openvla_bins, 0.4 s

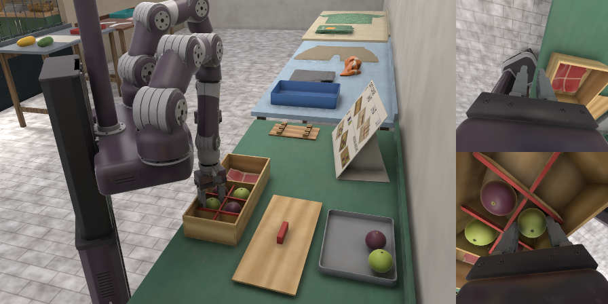R -53 165 1335, 4 89 46, -88 25 -41, 57. L -72 -47 1566, 4 89 45, 95 11 -30, 22. Base. Camera 809, -4 -89 -46

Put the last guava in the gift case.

128 119 123 128 128 128 156 128 128 128 128 128 128 59 128 128 128
